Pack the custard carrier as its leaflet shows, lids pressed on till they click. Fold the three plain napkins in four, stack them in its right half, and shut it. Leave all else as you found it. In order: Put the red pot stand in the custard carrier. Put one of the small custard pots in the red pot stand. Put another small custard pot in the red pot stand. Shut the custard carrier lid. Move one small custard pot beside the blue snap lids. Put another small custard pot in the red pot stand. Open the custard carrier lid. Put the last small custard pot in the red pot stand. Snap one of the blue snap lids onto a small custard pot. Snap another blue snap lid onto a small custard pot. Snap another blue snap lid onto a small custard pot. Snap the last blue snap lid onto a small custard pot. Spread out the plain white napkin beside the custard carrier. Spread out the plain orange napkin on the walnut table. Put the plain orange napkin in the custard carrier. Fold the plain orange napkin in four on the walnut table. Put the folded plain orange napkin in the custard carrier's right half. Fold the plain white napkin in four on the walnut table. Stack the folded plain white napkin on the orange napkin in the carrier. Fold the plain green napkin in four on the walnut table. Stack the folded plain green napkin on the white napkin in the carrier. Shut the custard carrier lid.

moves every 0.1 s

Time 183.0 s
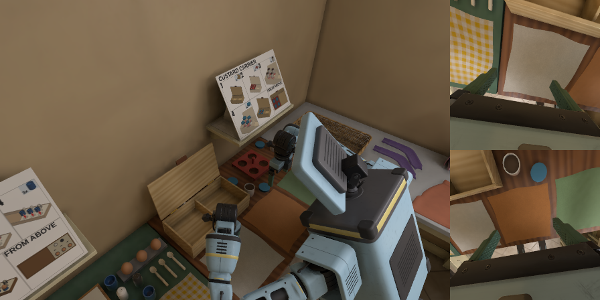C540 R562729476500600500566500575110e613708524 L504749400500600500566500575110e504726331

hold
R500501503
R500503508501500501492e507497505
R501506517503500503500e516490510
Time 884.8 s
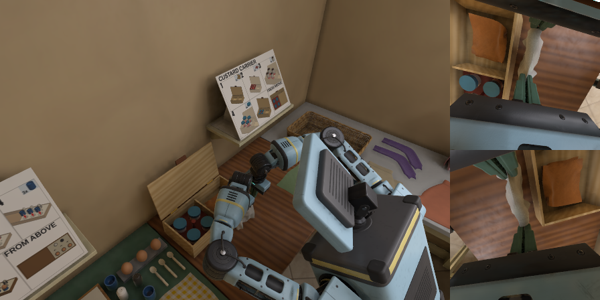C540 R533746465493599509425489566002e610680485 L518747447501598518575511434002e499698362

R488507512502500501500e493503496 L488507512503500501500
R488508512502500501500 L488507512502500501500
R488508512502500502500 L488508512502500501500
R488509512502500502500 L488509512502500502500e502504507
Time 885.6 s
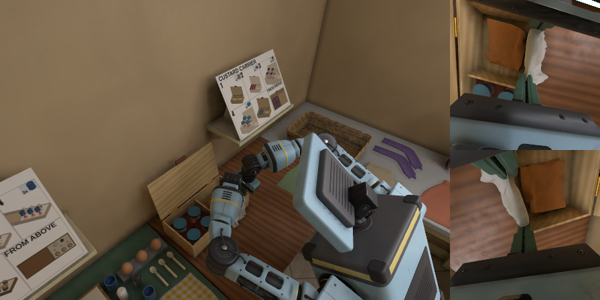C540 R522754475489598515426482565002e604686482 L507754457497597523574518435002e501702367

R488508511502500502500 L487509511502500503500
R488508512502500502500 L488509512502500503500
R488508512502500503500 L488508512502500502500
R488509511502500503500 L488508511502500502500
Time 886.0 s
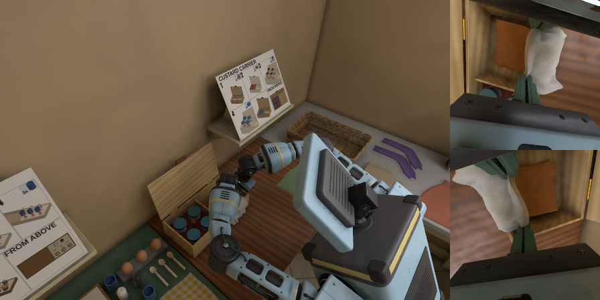C540 R517757480485597518427477564002e601690481 L502758462494596526573522436002e502705370

R488509511502500502500 L488508511502500502500
R488509511502500502500 L489509511502500502500
R489509511502500502500 L489509511502500502500
R489509510502500502500 L489509510502500502500
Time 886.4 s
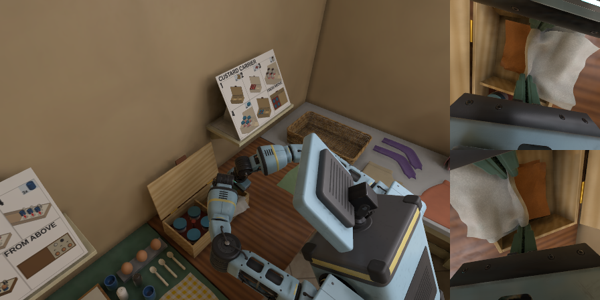C540 R512761485483596520428474564002e598694480 L497762467491595529573526436002e503708374

R489510509 L489509510502500502500e504502508
R489509509501500502500 L490510509501500502500
R490509509502500502500 L490509509501500502500
R490509510502500502500 L490509509502500502500
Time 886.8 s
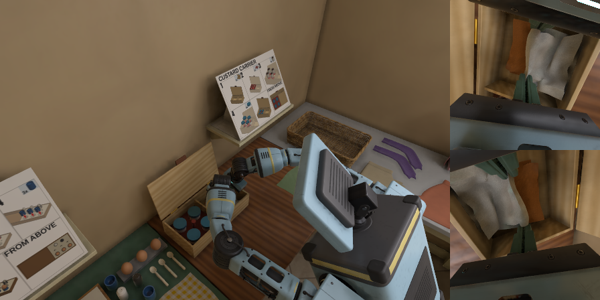C540 R507765489480595522428471563002e595699478 L492766471488595530572529437002e505710377

R490510509 L490509509
R490509508501500501500 L490509508501500501500
R491509508 L491509508
R492508507 L492508507
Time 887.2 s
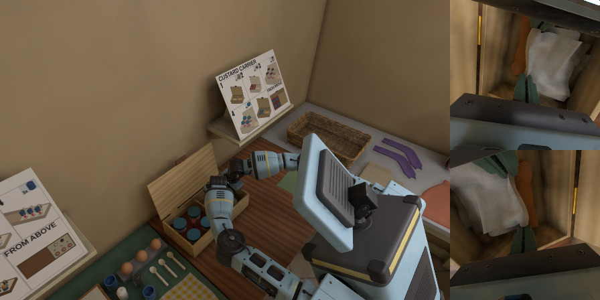C540 R503770493480595523428469563002e591705474 L488770475487594531572531437002e508713381

R493507506 L494507507
R494505505 L494506505
R496504504 L496504503
R497502502 L498502502
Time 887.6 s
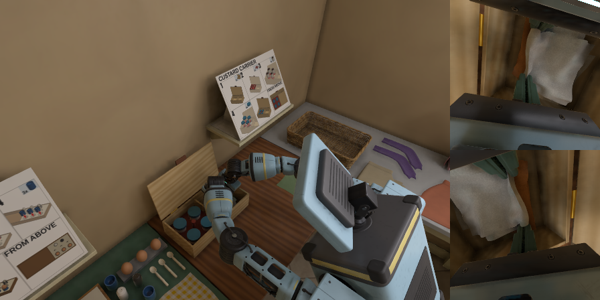C540 R501772495479595523428469563002e588709471 L486773476487594531572531437002e510716384

hold
hold
hold
L499500500
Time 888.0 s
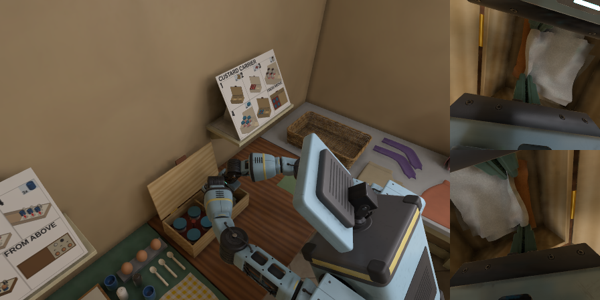C540 R501772495479595523428469563002e588710470 L486773477487594531571531437002e510716384

hold
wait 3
R500500500500500500504 L500500500500500500515
R500500501500500500507 L500500500500500500507
R499500501501500501500 L499500501501500501500
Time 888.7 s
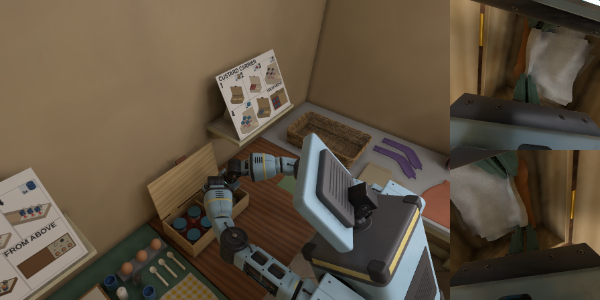C540 R501772495479595523428469563008e588710470 L486773477487594531572531437002e510716384

R499501501501500501506 L499499501501500501512
R499500502 L498499501500500501500
R499499502501500501503 L498499501501500501515
R498498502502500501500 L498498502501500502500
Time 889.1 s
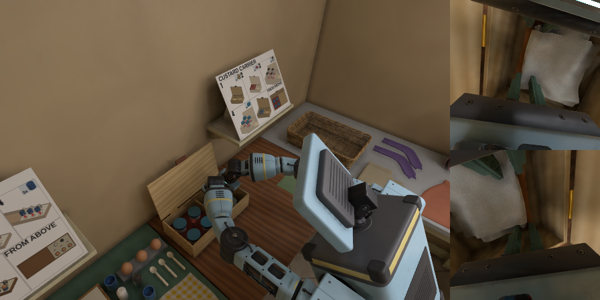C540 R500772496478594525429467562017e588710471 L485772477486593533571533438017e510716384

R497497503502500501500 L497496502501500502500
R497496503501500502500 L497495503502500502500
R497495503502500502500 L496495503502500502503
R496493503502500503500 L496494503502500502500
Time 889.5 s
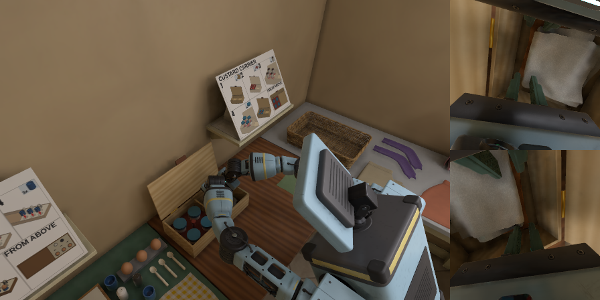C540 R499770497476593527430464561017e588709471 L484771478483592535570536439020e510715384

R496492502502500503503 L497493503502500503500
R497491503502500502500 L497492502502500503500
R497490502502500502500 L497490502502500502500
R498489501502500503500 L497488501502500502500
